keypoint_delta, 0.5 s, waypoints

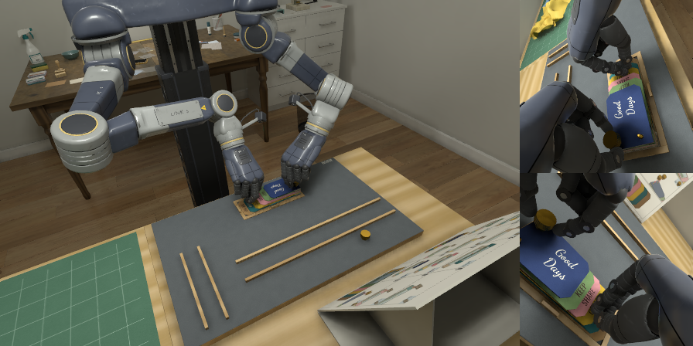R -59 526 577, -9 99 -5, 56 1 -83, 0, tips 15 41 124, 23 48 125, 6 49 125, -10 43 58, -22 40 53. L 59 505 609, -1 100 0, 74 1 67, 11, tips 17 -28 124, 15 -63 125, 7 -45 68, -10 -41 61, -21 -41 55. Base. Camera 571, -4 61 79, 100 6 0

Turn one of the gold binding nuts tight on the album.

R500506501497500500497501500t501506498i499500499m500498499r500500500l500500500 L500500500493500492509500506t496488498i503513497m500500501r500500502l501500500 B500500500
